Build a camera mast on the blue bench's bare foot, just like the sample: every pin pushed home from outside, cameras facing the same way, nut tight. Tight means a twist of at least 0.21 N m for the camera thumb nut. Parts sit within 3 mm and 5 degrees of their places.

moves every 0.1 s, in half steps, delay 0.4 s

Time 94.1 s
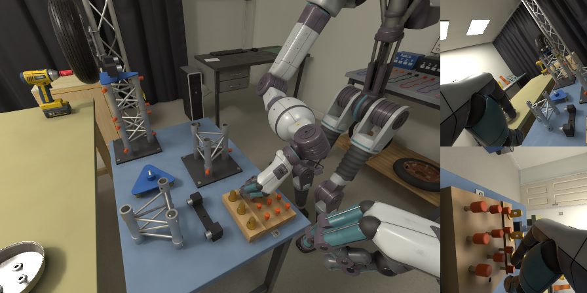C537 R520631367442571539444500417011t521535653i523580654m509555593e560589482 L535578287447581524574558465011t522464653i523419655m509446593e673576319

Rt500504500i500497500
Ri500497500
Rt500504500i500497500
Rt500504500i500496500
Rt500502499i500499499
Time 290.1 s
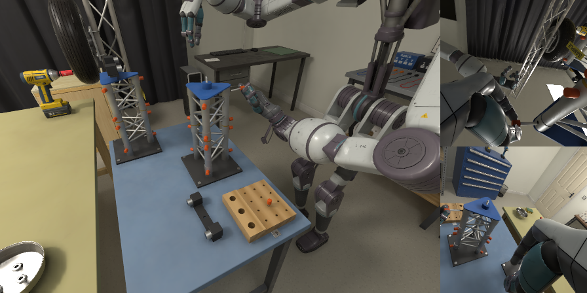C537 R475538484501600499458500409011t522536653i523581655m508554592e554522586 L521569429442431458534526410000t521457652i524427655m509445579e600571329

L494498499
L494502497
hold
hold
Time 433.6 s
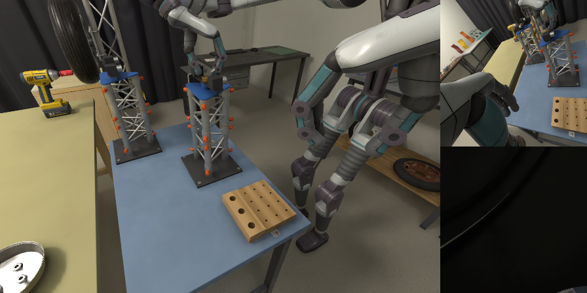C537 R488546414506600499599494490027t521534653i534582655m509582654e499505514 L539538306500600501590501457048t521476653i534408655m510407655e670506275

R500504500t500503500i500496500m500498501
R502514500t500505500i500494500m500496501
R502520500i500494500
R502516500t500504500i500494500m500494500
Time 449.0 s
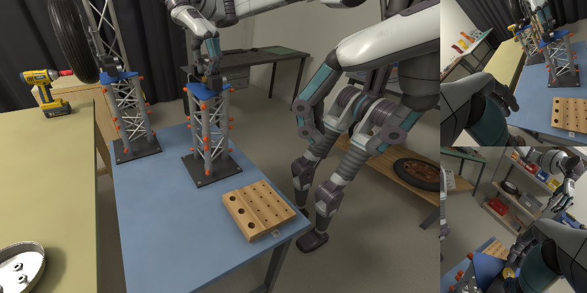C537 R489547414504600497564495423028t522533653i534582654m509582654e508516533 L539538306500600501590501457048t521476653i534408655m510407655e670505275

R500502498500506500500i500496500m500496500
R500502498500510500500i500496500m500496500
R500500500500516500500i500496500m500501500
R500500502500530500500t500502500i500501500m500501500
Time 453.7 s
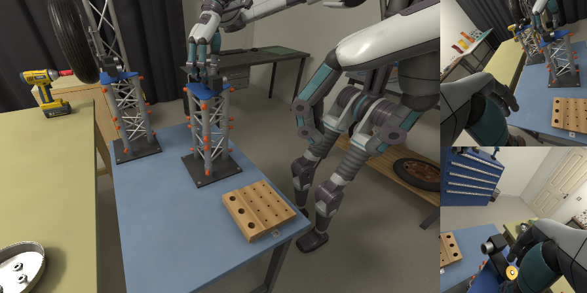C537 R489549413498600495448495415039t526522655i534582655m509583654e518523549 L538538306499600501590501457048t521476653i534408655m510407655e670505275

hold
Rt500501499
hold
Rt500501499
hold
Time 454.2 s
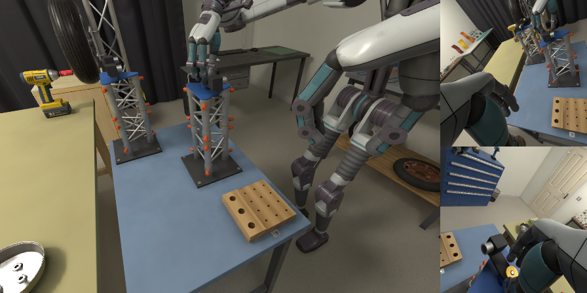C537 R489550413499600495448495415029t522533654i534582655m509583654e518523549 L539538306500600501590501457048t521476653i534408655m510407655e670505275

Rt499502500
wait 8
Rt500502500
hold
hold
hold
hold
hold
hold
R502502502i500498500m500499500
R501504504t500501500i500495500m500496500
R502506502i500494500m500495500
Ri500494500m500495500
R500502500i500494500m500495500
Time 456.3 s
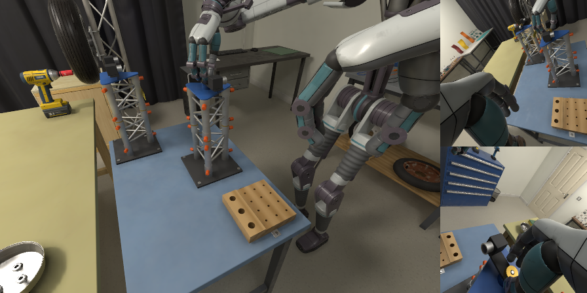C537 R489550413499600495448495415028t521534653i534582655m509583654e518523549 L539538306500600501590501457048t521476653i534408655m510407655e670505275

Ri500494500m500501500
Rt500505499i499497499m500498499
Rt501516496i498493497m499494497
Rt502525492i497489495m499489495
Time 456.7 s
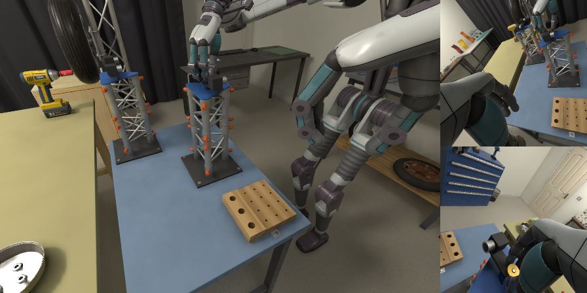C537 R489550414499600495448495415021t521535653i534576655m509578655e519523550 L539538306500600501590501457048t521476653i534408655m510407655e670505275

Rt502519494i498490496m499491496
R500500500502506500500t502519495m500491497
R500500500500514500500t502521493i498488496m500490496
R500500500500524502500t502518495i498490497m500491497
R500500500500532502500
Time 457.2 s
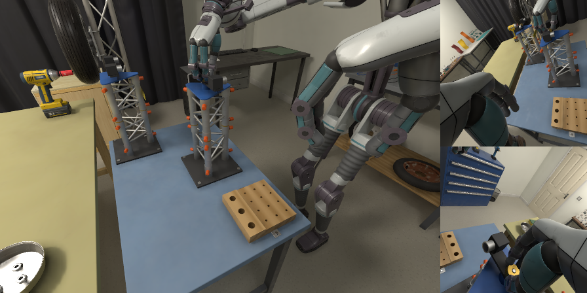C537 R489551414499600495448495415017t521537653i533573655m509576654e519523550 L539538306500600501590501457048t521476653i534408655m510407655e670505275

R500500500502536500500t504520494m499490496
R498500502502540500500t506521493i498489496
R498500502500540500500t508524493i498489496m499488495
R500500500500538500500t510527491i498488495m499486494
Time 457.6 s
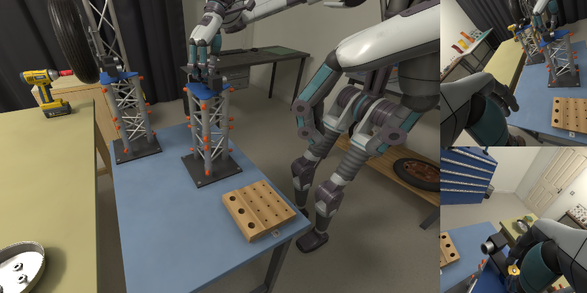C537 R489551414497600495437495422016t519538653i534572654m509577654e519525548 L539538306500600501590501457048t521476653i534408655m510407655e670505275

R500500502502534500500
R498500500502532500500t513527491
R498500500502530500500i497490496
R500500500502526500500t515527491
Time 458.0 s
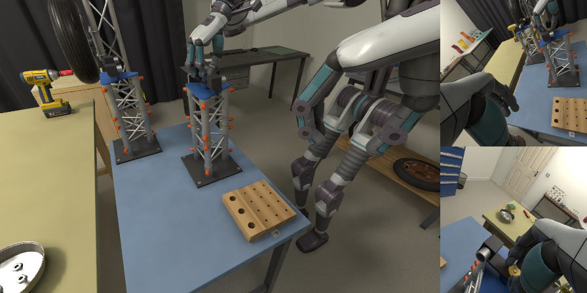C537 R489551414497600496418495443015t515538652i534571654m509577654e517529542 L539538306500600501590501457048t521476653i534408655m510407655e670505275

R500500502502520500500
R498500502502514500500
Rt517527491m499484493
R498502502500506500500
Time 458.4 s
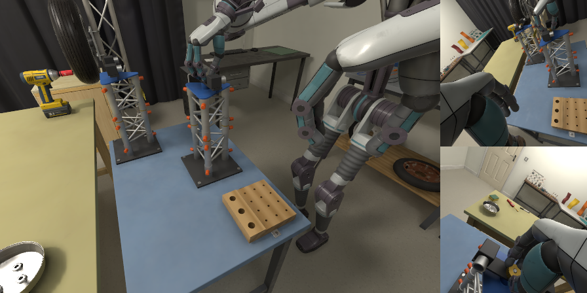C537 R489551414496600497408495461014t514539652i534570653m509577654e516531537 L539538306500600501590501457048t521476653i534408655m510407655e670505275

R500500502500504500500t519527491
hold
R498500502
Rt520528491
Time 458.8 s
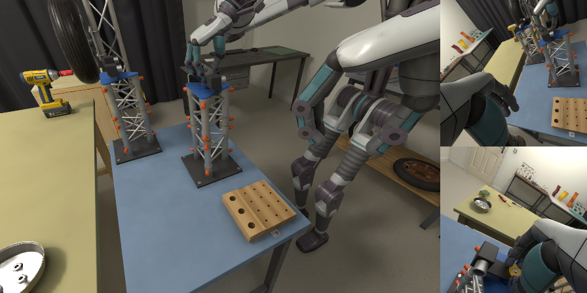C537 R489551414495600498405495470014t513539652i534570653m509578654e515532533 L539538306500600501590501457048t521476653i534408655m510407655e670505275

hold
Rt505524491m499483493
Rt499523492i498492498m499483493
hold
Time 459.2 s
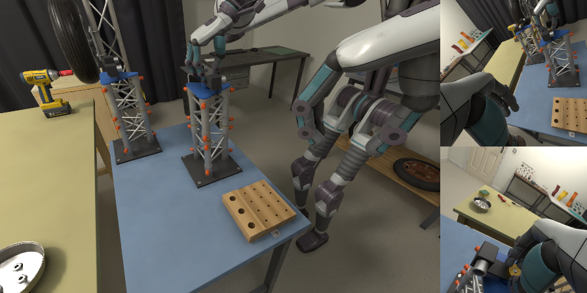C537 R489551414495600498405495470012t524540653i533568653m509577654e515532533 L539538306500600501590501457048t521476653i534408655m510407655e670505275

Rt497523492
hold
R500502502t496526490i499493497m499482492
hold
hold
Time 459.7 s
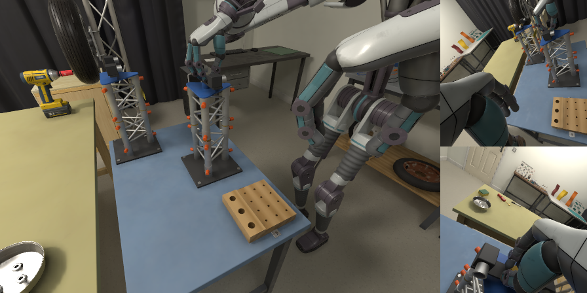C537 R489550414496600498405495471008t530542653i533566653m509576654e514532533 L539538306500600501590501457048t521476653i534408655m510407655e670505275

Rt494526491
hold
Rt496521493i499495499m499484494
Rt497509497i500498499m500493497
Rt500499500i500501500m500500499
Rm500501500
Rt500499500i500501500
Rt499499500i500501500m500501500
Rt499497500i500503500m500502500
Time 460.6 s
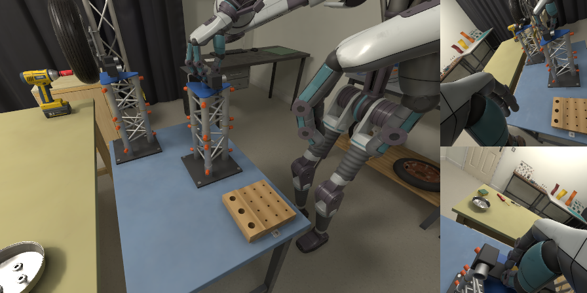C537 R489550414496600498404495471009t530541653i533565653m509576654e514532533 L539538306500600501590501457048t521476653i534408655m510407655e670505275

Rt497493500i501510501m500506500
Rt493491500i500516501m500507500
Rt491491500i500517501m500504500
Rt494497500i499513500m500500499
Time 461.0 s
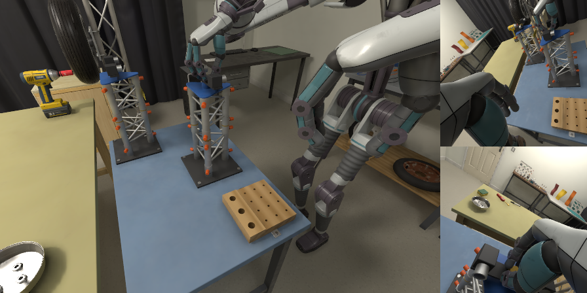C537 R489550414496600498404495472012t530540653i533566653m509578655e515532533 L539538306500600501590501457048t521476653i534408655m510407655e670505275

Rt497501501i500503501m500498500
Rt499503500i500497500
Ri500495500
Ri500497500
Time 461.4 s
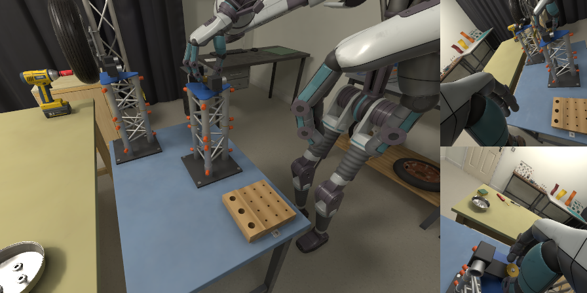C537 R489551414496600498404495471032t523531653i534583654m509584655e515532533 L538538306500600501590501457048t521476653i534408655m510407655e670505275

hold
hold
R500494500
R500488500
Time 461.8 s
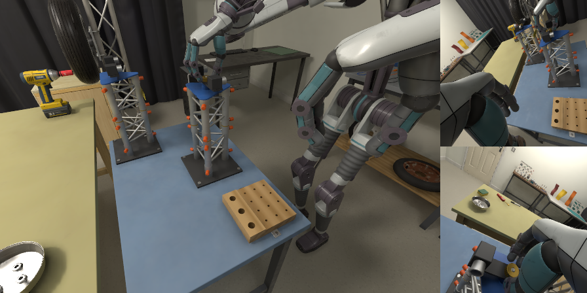C537 R489551414495600498404495471028t522534653i533582654m509582655e515532533 L539538306500600501590501457048t521476653i534408655m510407655e670505275

R500484500
R500484498500496500500
R500490498500480500500
R500496500500460500500e509478544
R499500504500436500500
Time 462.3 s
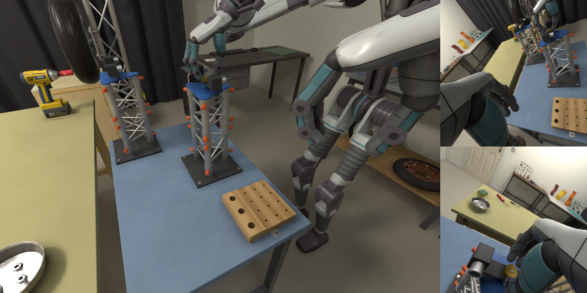C537 R489549414495600498404495471028t522534653i534582655m509582655e514532533 L539538306500600501590501457048t521476653i534408655m510407655e670505275

R499500504498418498500
R500500502496424497500
R498498502496444499500
R498498500496468499500
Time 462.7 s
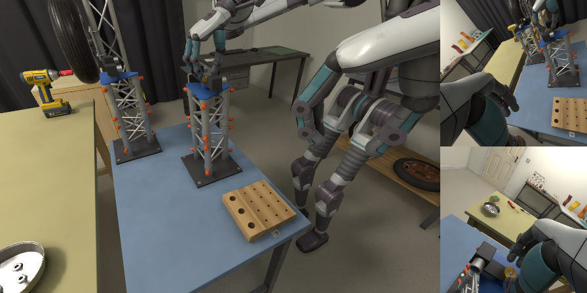C537 R489547414496600498413495451028t522534653i534582655m509582655e515529537 L539538306500600501590501457048t521476653i534408655m510407655e670505275

hold
hold
hold
R498512500i500498500m500498500
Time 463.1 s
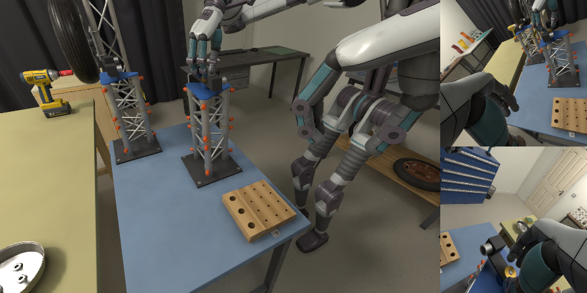C537 R489547414497600496446495416028t521534653i534582655m509582655e518524548 L539538306500600501590501457048t521476653i534408655m510407655e670505275

R496524499t500504500i500495500m500495500
R496520499m500495500
R498510500i500495500m500495500
Rt500499500i500495500m500495500
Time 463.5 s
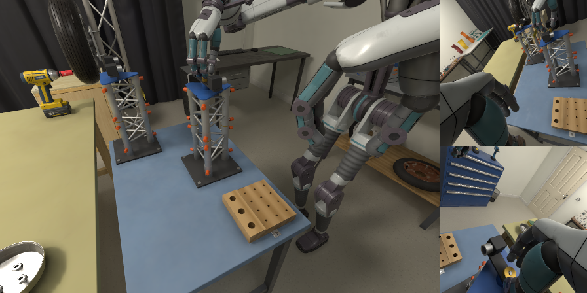C537 R489548414498600495448495415028t521534653i534582655m509582655e519524549 L539538306500600501590501457048t521476653i534408655m510407655e670505275

Ri500495500m500495500
Rt500505499i500498499m500498499
Rt501517496i499495498m500494497
Rt502527492i498491496m499490495
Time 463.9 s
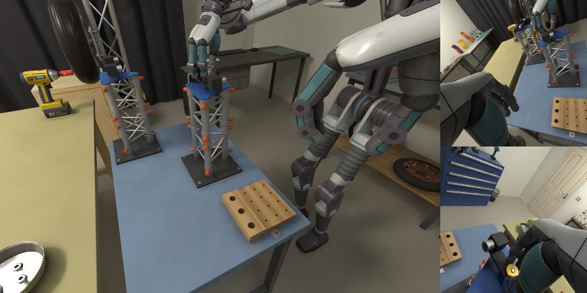C537 R489550414498600495448495415021t522535653i534577655m509577655e519525549 L539538306500600501590501457048t521476653i534408655m510407655e670505275

Rt503530490i498488496m499488494
R500500500500506500500t502529490i498487495m499487494
R498500500500514500500
R498500500500522500500
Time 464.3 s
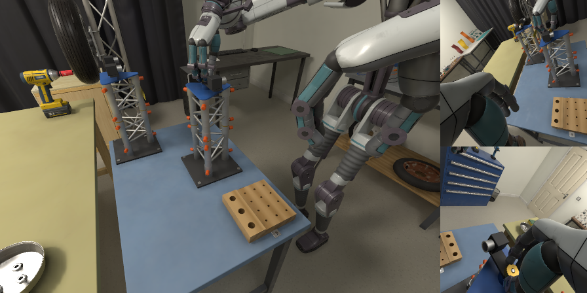C537 R489551414498600495448495415018t522536653i534575654m509575654e519525549 L539538306500600501590501457048t521476653i534408655m510407655e670505275

R500500500500530502500i497487496e494504487
R500500500502536502500
R498500500502540500500
R498500500500538500500
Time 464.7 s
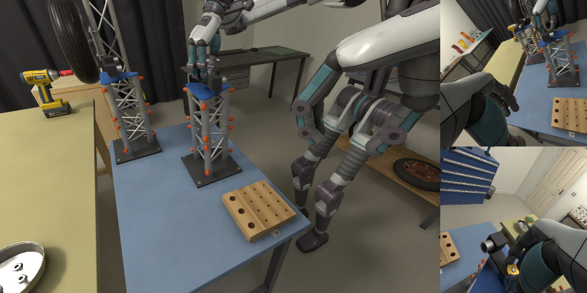C537 R489551414498600495441495419015t521538653i534574654m508574654e519526549 L539538306500600501590501457048t521476653i534408655m510407655e670505275

R498500500500536500500t509527491m500487494
R498500502502536500500
R498500502502532500500t513527491m499485494
R498500502502528500500
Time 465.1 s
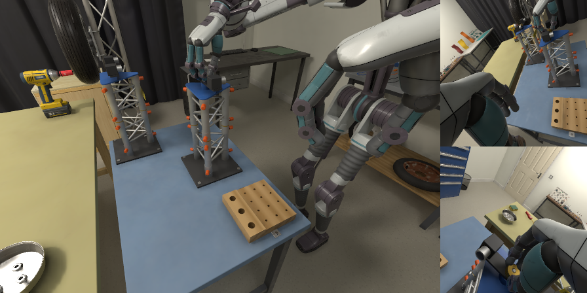C537 R489551414497600496422495438014t516539652i534572654m508575654e518528545 L539538306500600501590501457048t521476653i534408655m510407655e670505275

R500502500502526500500t517527491i498491496
R500502500502522500500
R498502502502516500500t519528491i498492497m499483493
hold
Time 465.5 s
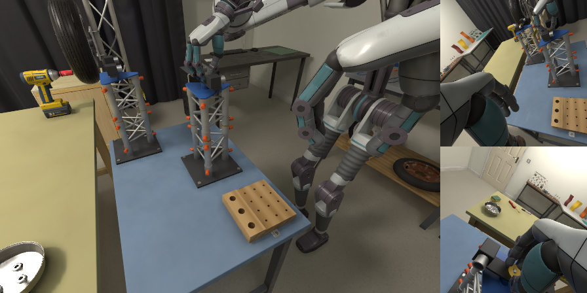C537 R489551414496600497408495460014t512539652i534570653m509576655e516532537 L539538306500600501590501457048t521476653i534408655m510407655e670505275

Rt521528491m499482491
hold
hold
Rt522528490
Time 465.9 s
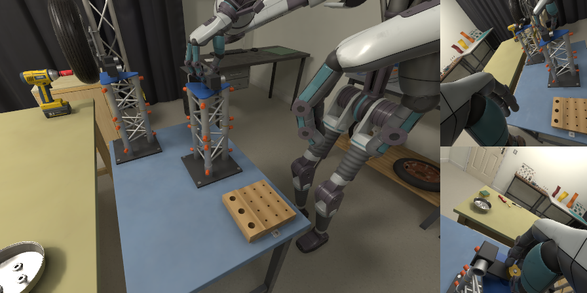C537 R489551414495600498405495470014t512539652i534569653m509577656e515533534 L539538306500600501590501457048t521476653i534408655m510407655e670505275

hold
hold
hold
Rt521528490i496491496m498481491
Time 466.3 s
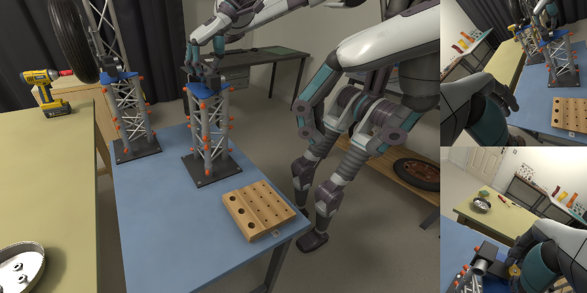C537 R489551414495600498405495469014t513539652i535570653m509577655e515533533 L539538306500600501590501457048t521476653i534408655m510407655e670505275

hold
hold
hold
hold
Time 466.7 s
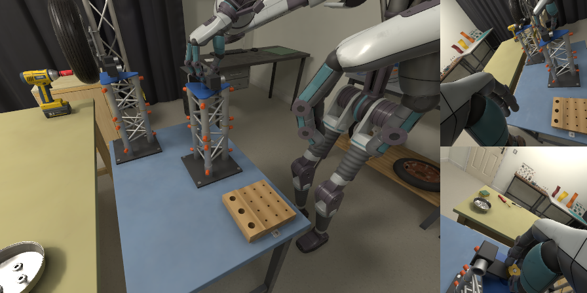C537 R489551414495600498405495469014t514539652i535570654m510577655e515533533 L539538306500600501590501457048t521476653i534408655m510407655e670505275

R498502502
hold
hold
hold
Rt512516496i498494498m499489495
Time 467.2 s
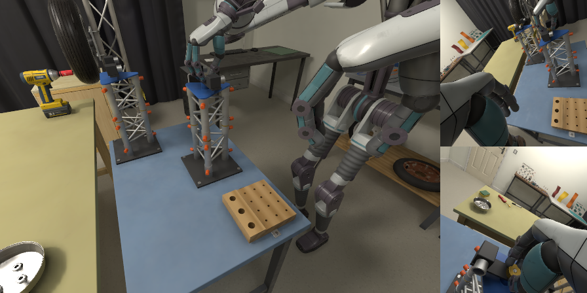C537 R489551414495600498405495469015t514539652i534571653m509577655e515533533 L539538306500600501590501457048t521476653i534408655m510407655e670505275

Rt501501500i500499500m500499500
Rt500499500i500501500m500501500
hold
Rt502500500i500502500m500501500
Rt502500500i500501500m500502500
R500500500t501497500i499503500m500505500
Rt504496500i500508500
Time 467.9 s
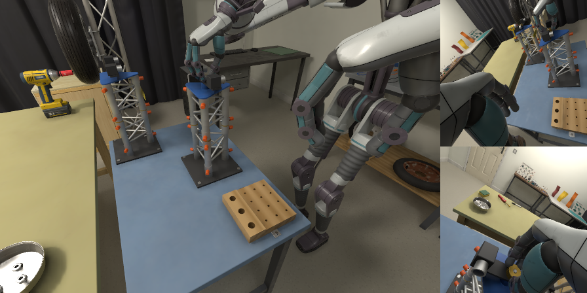C537 R489551414495600498405495470017t512537652i534571654m509578656e515533533 L539538306500600501590501457048t521476653i534408655m510407655e670505275

Rt507497500i499509500m500503499
Rt506500500i500506500m500500499
hold
Rt501502501
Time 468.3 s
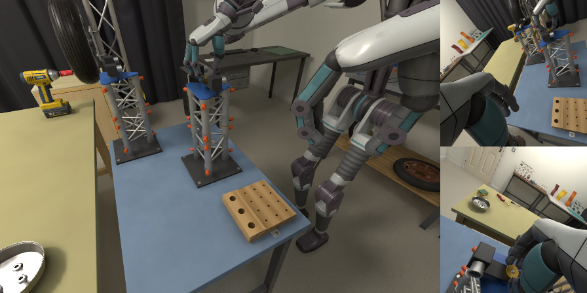C537 R488551414495600498404495471024t514534652i534575654m509581656e515533533 L539538306500600501590501457048t521476653i534408655m510407655e670505275

hold
Rt501502501
hold
hold
Rt501501500
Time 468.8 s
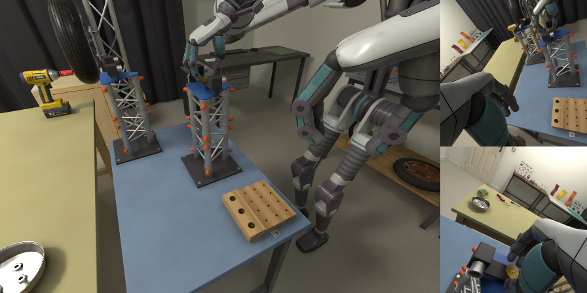C537 R488551414495600498404495471029t520532653i534583654m509583655e515533533 L539538306500600501590501457048t521476653i534408655m510407655e670505275

hold
hold
Rt501502499
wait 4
Rt501502500
R500494500e496490501
R500472500
R498450502
R495440507499498496500t500501500
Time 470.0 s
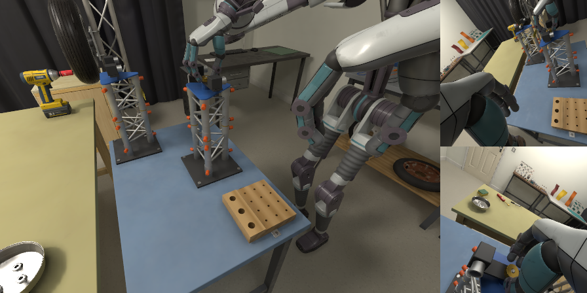C537 R488551414495600498404495471029t521533653i534583654m509583655e515533533 L539538306500600501590501457048t521476653i534408655m510407655e670505275

R492442523497496491500t500499500
R483454558496494489500t499499500
R474470589494494489500e533466598
R473484607496494489500e547464613
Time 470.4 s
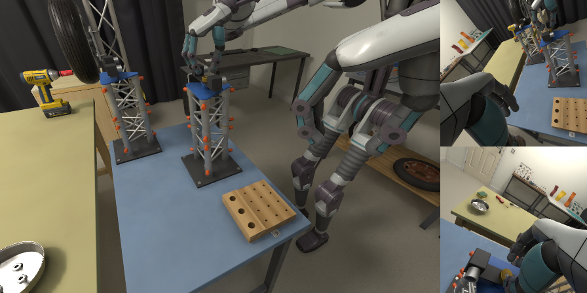C537 R488542415496600498405496470027t522535653i534583654m509582655e512529532 L539538306500600501590501457048t521476653i534408655m510407655e670505275

R476488610497496491500e555464610
R479492606497496493500e562462607
R481494604499496494500e567458602
R483498605e570454596
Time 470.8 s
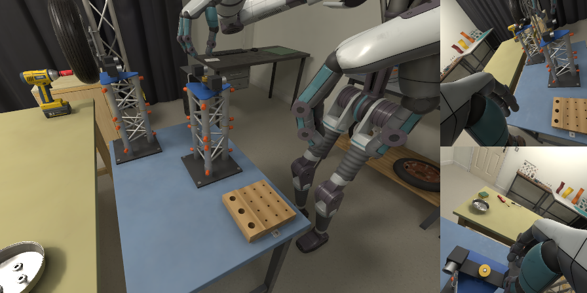C537 R484535428503600495406501467028t521534653i534583654m509582655e516524544 L538538306500600501590501457048t521476653i534408655m510407655e670505275

R483496605e573446591
R485502607502500500500
R485502605502500502500
R489508593503500505500
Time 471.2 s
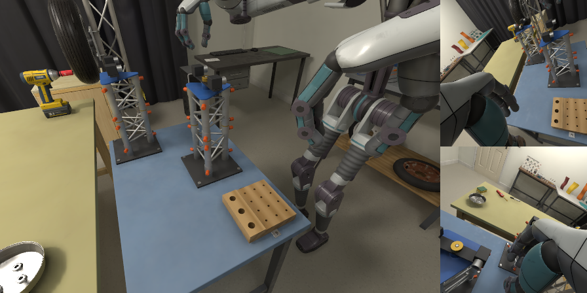C537 R480533454508599494407505464028t521534653i534583654m509582655e533513573 L539538306499600501590501457048t521476653i534408655m510407655e670505275

R492516576505502507500
R490522549507504509500
R490524525507504509500
R494516509
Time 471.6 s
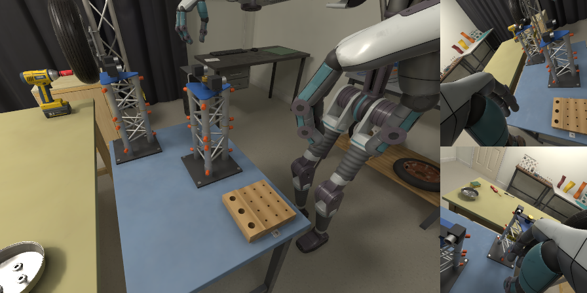C537 R477533474507600495407505464028t521534653i534583654m509582655e546503586 L539538306499600501590501457048t521476653i534408655m510407655e670505275

hold
hold
hold
R500500500 Li499499500
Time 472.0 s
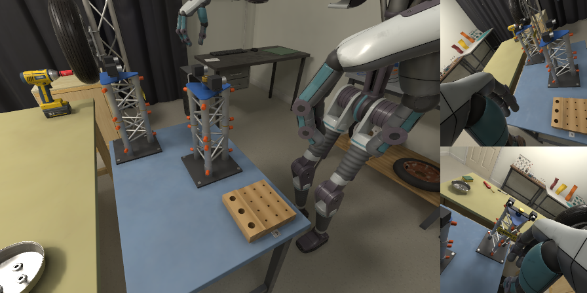C537 R475538484501600499406501466028t521534653i534583654m509582655e555495594 L539538306500600501590501457048t521476653i534408655m510407655e670505275

Lt500505501i498493502m499507497
Lt500517502i495481502m498525482
Lt501526501i494474501m498533462
Lt501528498i493472497m499530447
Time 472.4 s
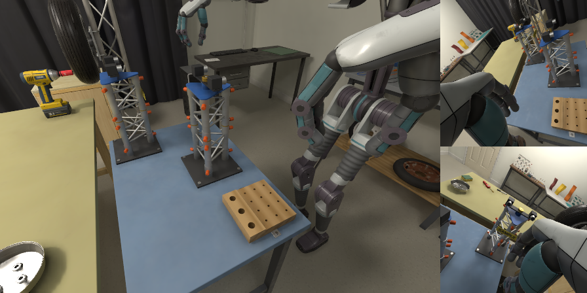C537 R475538484501600499406501466028t521534653i534583654m509582655e555495594 L539538306500600501590501457048t521476653i534408655m510407655e670505275

Lt500522497i492480496m501515462
Lt500513497m501504481
Lm501501493
Lm500500494
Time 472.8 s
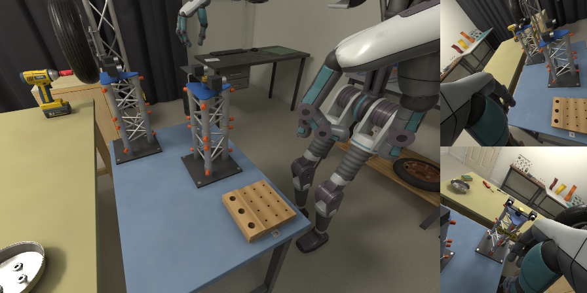C537 R475538484501600499406501466028t521534653i534583654m509582655e555495594 L539538306500600501590501457065t521497655i529385657m507437627e670505275

hold
hold
hold
hold
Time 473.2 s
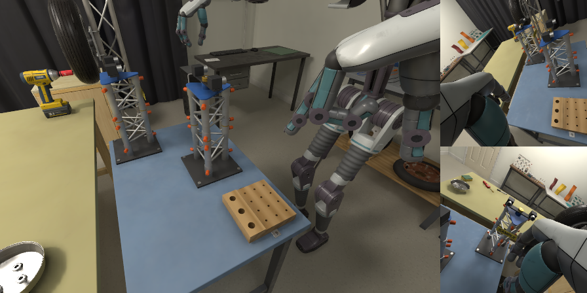C537 R475538484501600499406501466028t521534653i534583654m509582655e555495594 L539538306500600501590501457084t522513652i522372653m508446596e670505275

hold
L498502510502498502500t500495501i500501500
L499506520506496503500t500491501i500505501
L498510528507496505500i500505501
L493512531511496506500t500494500i500504500
L488514537513494506500t499494500i499500499e502506502
